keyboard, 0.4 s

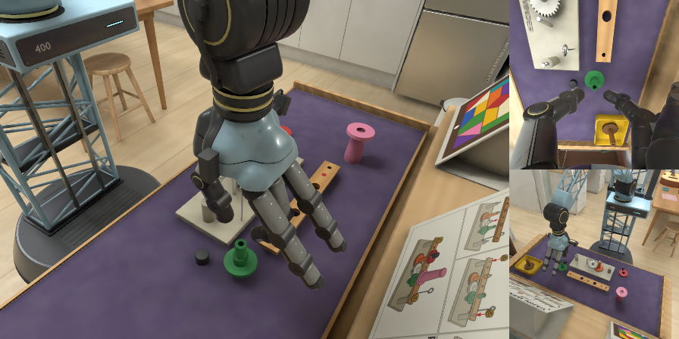R -4 347 295, 1 100 0, 83 0 -56, 32, tips 0 -29 176, 30 124 157, 0 27 178, -30 122 159. Camera 1277, 3 65 76, 100 -4 0

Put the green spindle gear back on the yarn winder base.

> f5 s3
